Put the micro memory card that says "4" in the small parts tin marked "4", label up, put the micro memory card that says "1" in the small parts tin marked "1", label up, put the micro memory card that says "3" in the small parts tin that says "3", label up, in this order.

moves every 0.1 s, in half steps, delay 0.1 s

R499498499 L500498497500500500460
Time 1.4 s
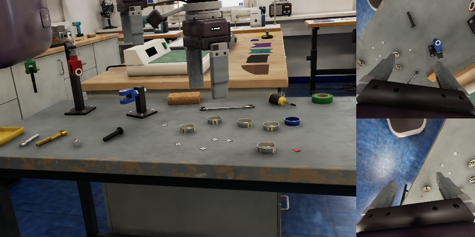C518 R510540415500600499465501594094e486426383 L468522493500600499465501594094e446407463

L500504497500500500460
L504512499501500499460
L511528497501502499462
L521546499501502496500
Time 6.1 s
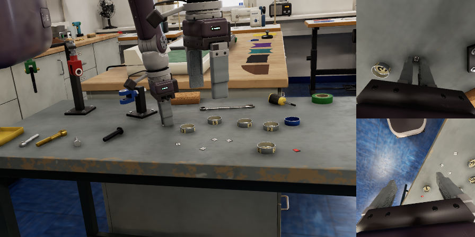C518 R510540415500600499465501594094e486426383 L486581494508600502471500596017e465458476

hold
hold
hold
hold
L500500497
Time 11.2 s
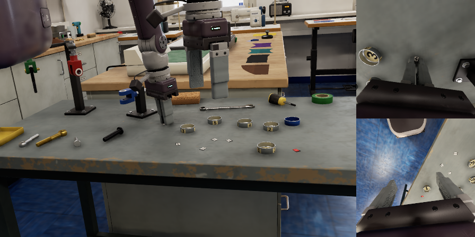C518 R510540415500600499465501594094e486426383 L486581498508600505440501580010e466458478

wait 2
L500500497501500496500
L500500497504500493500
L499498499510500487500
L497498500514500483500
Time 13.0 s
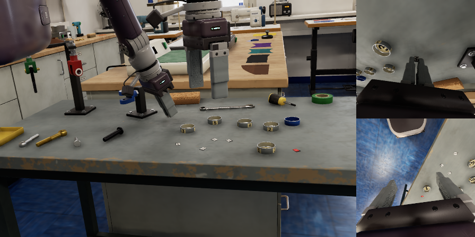C518 R510540415500600499465501594094e487425383 L491573496534592520448500585010e447461457

L585496473501518499500
L587498474501518499500
L585496473500518497500
L585496473500518497500
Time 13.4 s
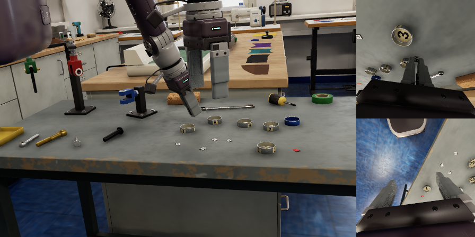C518 R510540415500600499465501594094e487425383 L509573491536592516459500591010e459461458

L585496473501518499500
L587498474500518500500
L582498476499518499500
L577496475500518497500
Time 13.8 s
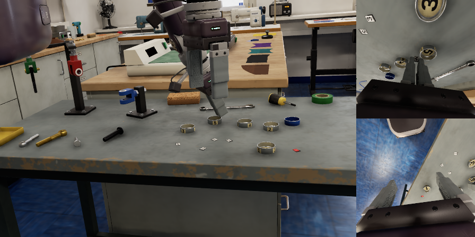C518 R510540415500600499465501594094e487425383 L527573485538592511472500596010e473461459

L565496478500518497500
L553498482501518499500
L536502488501516499500
L520506492501512499500
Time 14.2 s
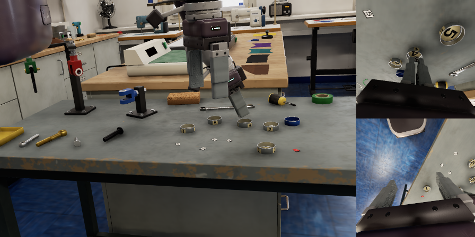C518 R510540415500600499465501594094e487425383 L540573481539592506485500599010e482463459

L507504496
L501500499499502499500
L499498499
hold
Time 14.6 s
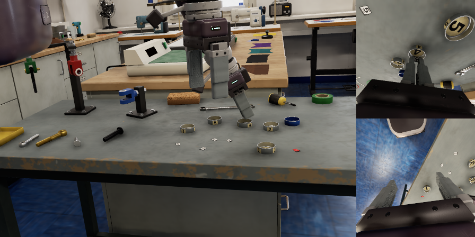C518 R510540415500600499465501594094e487425383 L542574481540591504489500599010e483465459

hold
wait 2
L496498496
hold
hold
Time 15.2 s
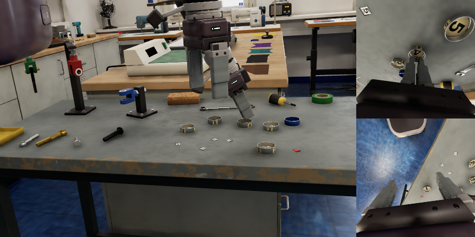C518 R510540415500600499465501594094e487425383 L542575480540591504489501599010e483465459

hold
L497500497
L497506497
L497508497
L497508497
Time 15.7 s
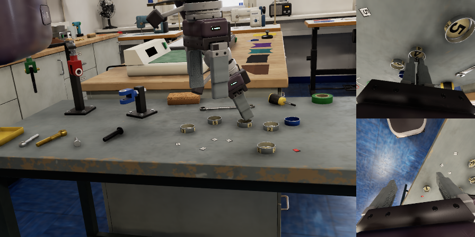C518 R510540415500600499465501594094e487425383 L542576480540591504489501599010e483466459

L499506499
L499504499501500499510
L497500497501500499503
hold
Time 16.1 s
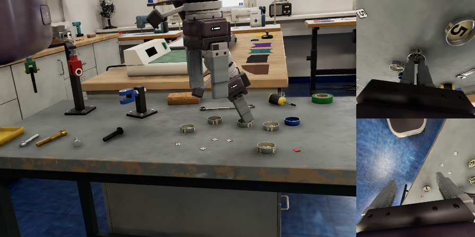C518 R510540415500600499465501594094e487425383 L542577481541591504489500599017e483468459

hold
hold
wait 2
L499498499500500500496
hold
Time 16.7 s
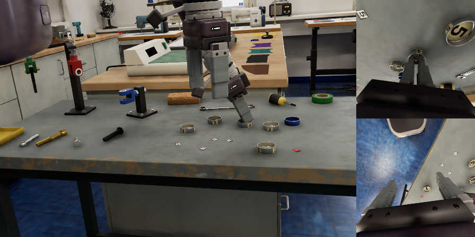C518 R510540415500600499465501594094e487425383 L542577480541591504489500599013e483468458

hold
L497496497
hold
hold
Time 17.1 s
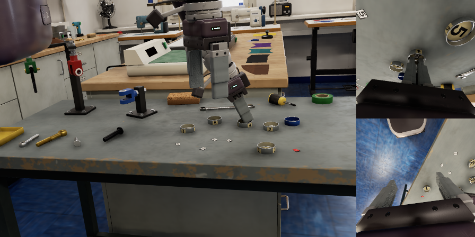C518 R510540415500600499465501594094e487425383 L542577481541591504489500599008e483468458

hold
R503498489 L497490497
R507498476 L496482496
R513498456 L486472491500494503500
R521498438 L473468484500484506500
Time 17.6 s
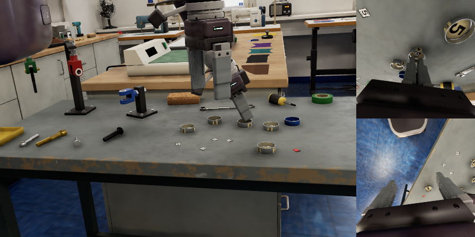C518 R511540412499600499465501594094e487425382 L541575480540591504488500599008e483466458

R529498418 L454474475498468507500
R535498407 L437484467498454510510
R537498400 L428492464497448511500
R537498400 L427498462494446511500
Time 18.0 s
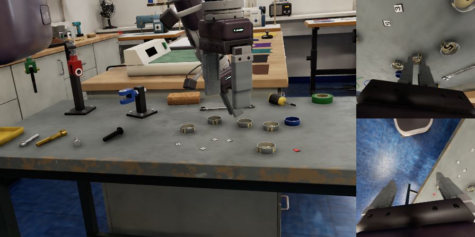C518 R518540395499600500465500594094e492422373 L531571476533594513464500593018e482457454

R537500400 L425502464494446511500
R535500401499500499500 L425502464491446511500
R529498415 L428500464493448510500
R523498432 L427500465491446508500
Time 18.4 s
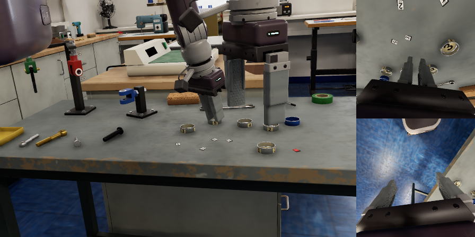C518 R525540375499600500465499594094e498420361 L517571469520596518431500572018e482451449

R516498454 L424502465489446508500
R510498470499500499500 L425504464489446508500
R504498487 L430508465489448506500
L433516468489446506500
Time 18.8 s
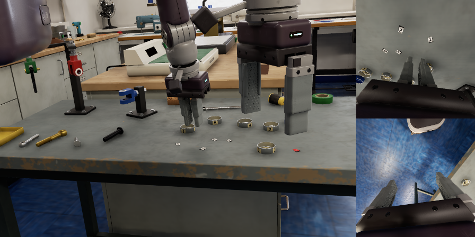C518 R528539366499600500465500594094e501419354 L503571462508598517409500541018e481448446

R499500499 L447526477489446503500
L465532484489450503500
L482528490490462501500
L493518496494476500500
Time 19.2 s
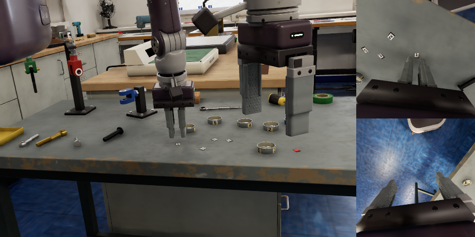C518 R529540366500600500465500594094e501419354 L493577458500599510400500505018e481451446

L497508500497488500500
hold
hold
hold
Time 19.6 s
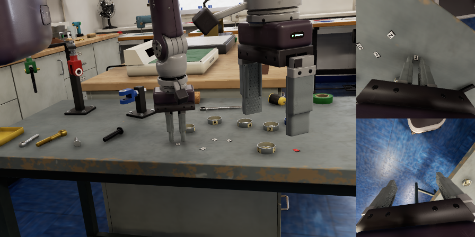C518 R529540366500600500465500594094e501419354 L493579458499600508400499497018e483453448

hold
hold
R497496497
L497500500
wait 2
L499498499
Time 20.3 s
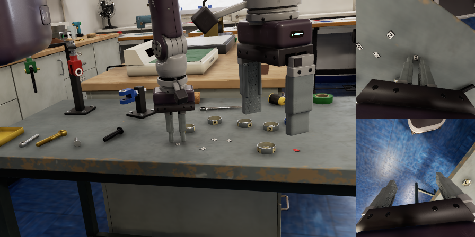C518 R528539366500600500465500594094e501419354 L493579458499600508400499497018e482453448

hold
L497500500501496499500
L496504501501494499500
R497498500 L499506501
L500506500500498500500
L499504499
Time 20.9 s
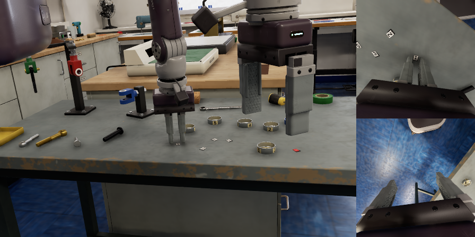C518 R528539366500600500465500594094e501419354 L493580458499600509400500494018e482454448

L496504499
L499504499
L499506499
L499498499
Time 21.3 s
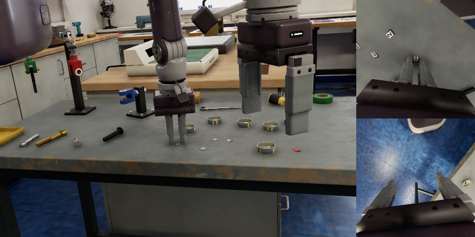C518 R528539366500600500465500594094e501419354 L493581458499600509400500494017e482455448

hold
hold
L497498500
hold
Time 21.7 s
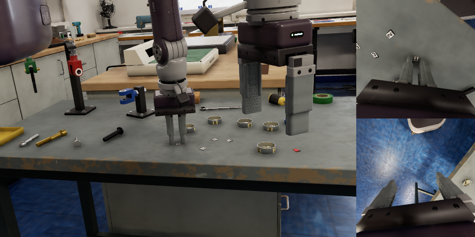C518 R529539366500600500465500594094e501419354 L493581458499600509400500494018e482455448

hold
hold
L499500499
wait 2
L499500499500500500483
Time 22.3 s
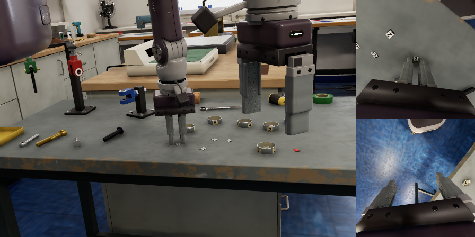C518 R528539366500600500465500594094e501419354 L493581458499600509400500494017e482455448

hold
L494502497500500500500
hold
hold
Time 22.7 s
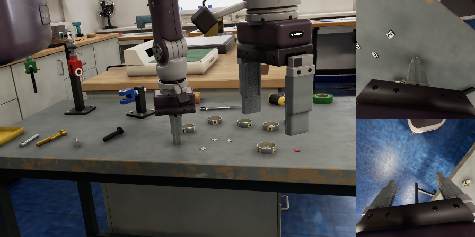C518 R528539366500600500465500594094e501419354 L493581458499600509400500494000e482455448

hold
L497496500
L497492500
L499490501
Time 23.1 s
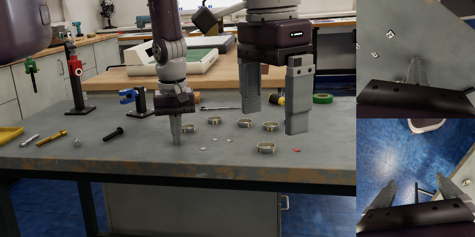C518 R528539366500600500465500594094e501419354 L493580458499600509400500494000e482455448

L497490500500500500524
hold
L499496499
hold
